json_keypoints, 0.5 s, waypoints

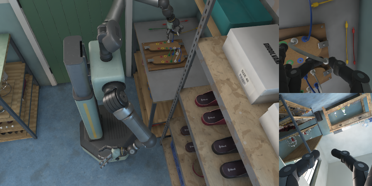R -78 -310 483, -99 9 -7, -11 -95 30, 22, tips 0 -21 145, 23 103 129, 0 19 147, -23 103 129. L 609 370 937, 47 2 -88, 87 -21 45, 6, tips 0 14 143, 23 -80 145, 0 -10 144, -23 -78 145. Base. Camera 48 -843 2089, 13 52 -84, 98 -18 4
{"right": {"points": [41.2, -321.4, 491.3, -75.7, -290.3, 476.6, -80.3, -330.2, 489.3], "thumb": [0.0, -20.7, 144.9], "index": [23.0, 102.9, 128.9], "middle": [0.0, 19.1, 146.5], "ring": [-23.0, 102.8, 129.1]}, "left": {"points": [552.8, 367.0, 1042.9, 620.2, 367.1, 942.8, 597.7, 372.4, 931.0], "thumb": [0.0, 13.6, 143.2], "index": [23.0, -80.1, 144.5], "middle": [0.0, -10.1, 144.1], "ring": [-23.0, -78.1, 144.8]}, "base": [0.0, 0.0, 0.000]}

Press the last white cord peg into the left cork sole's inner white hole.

{"right": {"points": [41.4, -321.4, 491.5, -75.4, -290.3, 476.7, -80.1, -330.2, 489.3], "thumb": [0.0, -20.8, 144.8], "index": [23.0, 102.9, 129.0], "middle": [0.0, 19.2, 146.5], "ring": [-23.0, 102.8, 129.2]}, "left": {"points": [534.3, 323.7, 1005.3, 599.6, 330.4, 904.3, 588.2, 346.3, 900.0], "thumb": [0.0, -9.4, 130.9], "index": [23.0, -80.6, 144.3], "middle": [0.0, 22.9, 122.4], "ring": [-23.0, -77.7, 145.0]}}
